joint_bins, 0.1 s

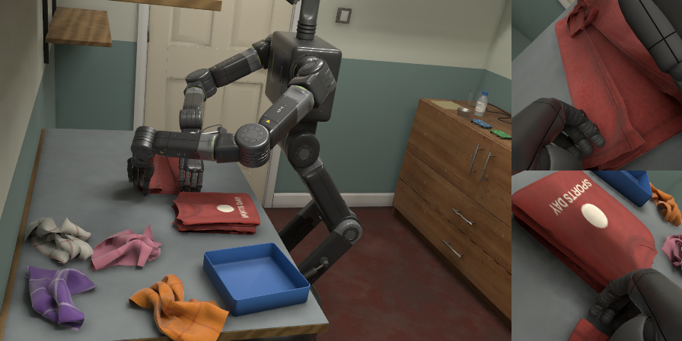R joints 63 -4 -90 75 70 -48 -13, 357 218 18, 0 0 -100, 0 100 0, 37, tips 15 21 124, 21 73 125, 4 73 125, -13 73 121, -28 75 110. L joints 54 38 -59 65 98 -72 -76, 511 216 17, 1 0 -100, 0 100 0, 36, tips 15 -21 125, 21 -72 125, 3 -72 125, -13 -72 121, -28 -75 109. Torso joints 342. Base. Camera 608 1755 784, -26 -88 -40, -97 22 13

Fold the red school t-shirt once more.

128 128 128 127 128 128 128 96 128 128 128 128 128 128 128 128 128 128 128 128 128 128 128 128 128 128 128 128 128 128 97 128 128 128 128 128 128 128 128 129 128 128 128 128 128 128 128 128 128 128
